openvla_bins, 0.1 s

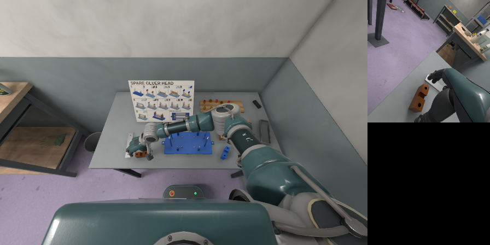R -244 170 701, -1 51 86, -99 13 -8, 92, tips 15 -7 124, 24 100 125, 6 100 125, -10 40 66, -21 39 60. Base. Head 0 60. Camera 771, 0 -50 -86

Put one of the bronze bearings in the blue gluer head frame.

127 129 129 128 128 128 243 128 128 128 128 128 128 128 128 128 128 128 128 128 128 128 128 128 128 128 128
